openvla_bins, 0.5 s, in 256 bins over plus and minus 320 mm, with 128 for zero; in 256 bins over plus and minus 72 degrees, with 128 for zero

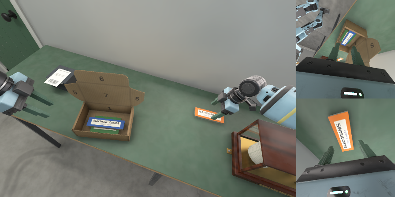R 328 58 700, -31 50 81, -26 77 -58, 78. L -338 33 471, 39 50 77, -15 -79 59, 38. Base. Camera 1500, 6 -59 -80

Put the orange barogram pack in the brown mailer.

128 131 132 128 128 128 180 128 128 128 128 128 128 87 128 128 128
